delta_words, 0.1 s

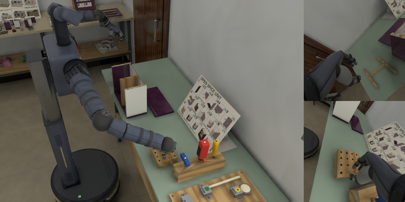R 78 1142 963, 0 100 0, 16 0 99, 8, tips 15 30 124, 15 63 125, 6 44 75, -10 41 66, -22 39 60. L -254 925 1852, 0 100 0, -99 0 -14, 36, tips 15 -21 124, 23 -72 125, 6 -72 125, -10 -40 66, -22 -39 60. Base. Camera 2086, 0 63 78, 100 -1 0

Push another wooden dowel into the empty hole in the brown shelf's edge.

R down 6 away 1 open 1t500500500i500500500m500500500r500500500l500500500 L right 0 close 1t500500500i500501500m500500500r500499499l500500500 B500500500
